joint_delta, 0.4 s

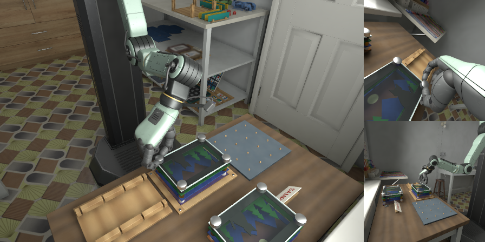R joints 6 20 87 -35 -94 67, 628 -170 791, 0 0 -100, 18 -98 0, 7, tips 15 38 129, 30 73 131, 8 54 83, -13 51 74. Torso joints 615. Base. Camera 1057 -388 1304, -65 45 -61, 57 83 1

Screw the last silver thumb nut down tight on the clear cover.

R500500499500500500493t509501498i494500498m500500499r500500500
